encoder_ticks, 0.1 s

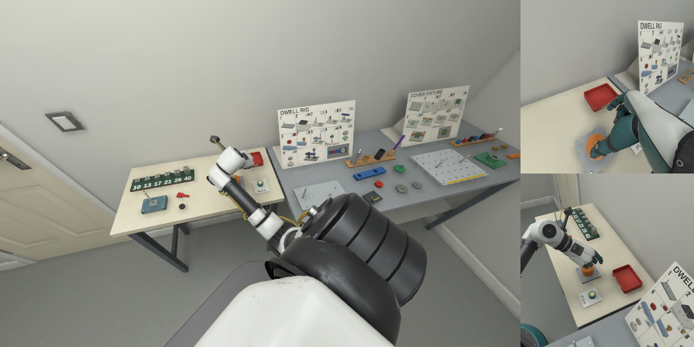R joints 12 11 101 -23 -88 93, 487 -390 125, 44 5 -90, 4 -100 -3, 53, tips 15 -2 126, 15 90 125, 6 43 74, -10 40 66, -22 39 60. Torso joints 444. Base. Head -47 49. Camera 42 -63 694, 45 -48 -76, -74 -68 0
2182,2177,3201,1781,1050,3103,53,15,-2,126,15,90,125,6,43,74,-10,40,66,-22,39,60,444,0,0,2048,1509,2604

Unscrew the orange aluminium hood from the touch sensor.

2321,2110,3012,1684,886,3116,49,15,3,125,15,89,125,6,43,74,-10,40,66,-21,39,60,444,0,0,2048,1510,2604
